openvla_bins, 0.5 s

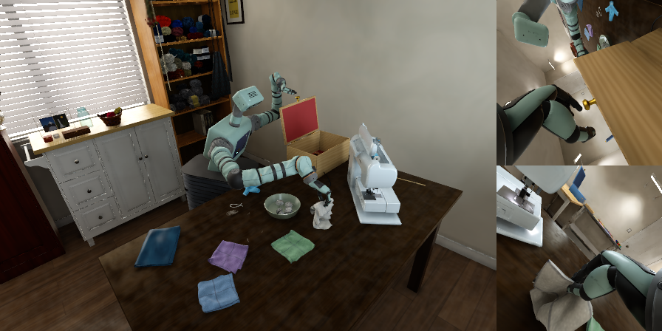R 336 168 1194, 19 92 34, 62 15 -77, 0, tips 14 29 105, 18 41 105, 7 41 105. L 289 -459 1731, 85 47 -25, 43 -36 83, 22, tips 13 -15 104, 13 -63 105, 5 -37 62. Base. Camera 845, -8 -88 -47

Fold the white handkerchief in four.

123 132 130 128 128 128 0 128 128 128 128 128 128 128 128 128 128 128 128 128 128 128 70 128 128 128 128 128 128 128 128 128 128 128 128
